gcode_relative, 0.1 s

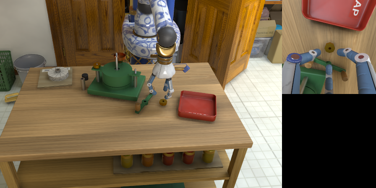R 643 9 63, 0 0 -100, 83 -56 0, 46, tips 0 -31 146, 27 15 146, -27 15 146. Base. Camera 1601 -176 761, -80 8 -59, 8 100 2

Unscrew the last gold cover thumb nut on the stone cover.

G91 G1 X-8.6 Y-14.3 Z21.1 A0.2 B0.0 C-9.4 S46.1
